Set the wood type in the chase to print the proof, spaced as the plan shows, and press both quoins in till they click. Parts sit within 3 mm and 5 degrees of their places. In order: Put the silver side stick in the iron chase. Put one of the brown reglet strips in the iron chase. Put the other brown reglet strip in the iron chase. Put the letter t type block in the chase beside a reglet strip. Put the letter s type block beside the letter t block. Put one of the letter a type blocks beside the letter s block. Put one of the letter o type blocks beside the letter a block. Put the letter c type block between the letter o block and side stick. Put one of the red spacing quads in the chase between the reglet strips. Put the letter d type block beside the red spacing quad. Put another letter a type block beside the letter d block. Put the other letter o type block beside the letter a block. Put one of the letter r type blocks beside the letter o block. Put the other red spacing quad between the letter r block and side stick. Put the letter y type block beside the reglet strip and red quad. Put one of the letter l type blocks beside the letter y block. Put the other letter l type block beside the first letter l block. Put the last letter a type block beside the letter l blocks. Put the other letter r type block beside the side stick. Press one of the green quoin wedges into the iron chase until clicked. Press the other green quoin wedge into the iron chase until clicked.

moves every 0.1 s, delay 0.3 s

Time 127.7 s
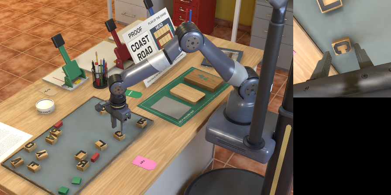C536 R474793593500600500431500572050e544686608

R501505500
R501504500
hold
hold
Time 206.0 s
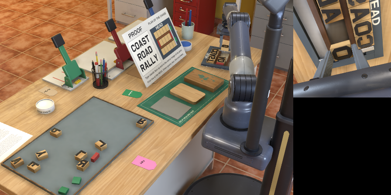C536 R616788778500600500406500533041e611711696

R497501489
R496501486500500500500
R496502485
R496502485
R496503486
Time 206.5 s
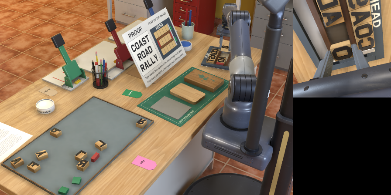C536 R615788775500600500406500534041e610705693

R497503490
R498503494
R499506497
R500508499
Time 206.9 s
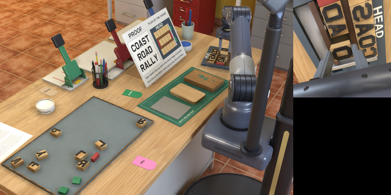C536 R613790770500600500406500534041e610700690

R500509499
R500510499
R498509499
R497507498
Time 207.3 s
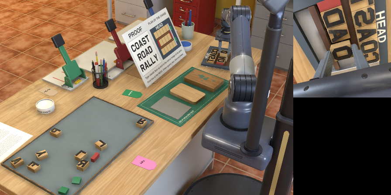C536 R613793769500600500406500534041e610701691

R497504498
R498502498
hold
hold
